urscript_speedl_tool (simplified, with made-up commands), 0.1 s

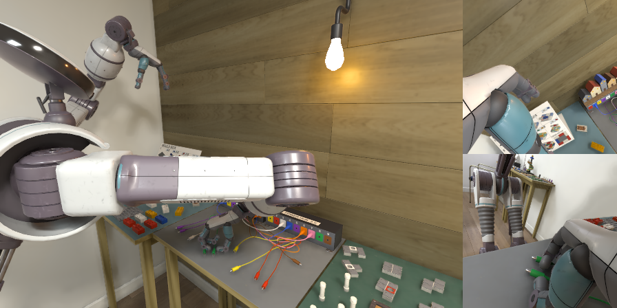R -79 568 801, -20 94 -27, -98 -19 4, 6, tips 25 39 132, 26 78 136, 9 54 93. L -358 -78 1109, 0 100 0, -69 0 -73, 119, tips 21 14 152, 30 -130 154, 6 -130 154. Base. Camera 570, 0 22 98, 100 2 0

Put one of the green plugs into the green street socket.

right: speedl(in_tool([0.000, 0.000, 0.000, 0.00, 0.00, 0.00]), a=5)
right: rq_move(237)
right: set_thumb([0.000, -0.013, 0.009])
right: set_index([0.000, 0.000, 0.000])
right: set_middle([0.000, 0.000, 0.000])
left: speedl(in_tool([0.000, 0.000, 0.000, 0.00, 0.00, 0.00]), a=5)
left: rq_move(0)
left: set_thumb([0.000, 0.000, 0.000])
left: set_index([0.000, 0.000, 0.000])
left: set_middle([0.000, 0.000, 0.000])
set_base([0.000, 0.000, 0.00])
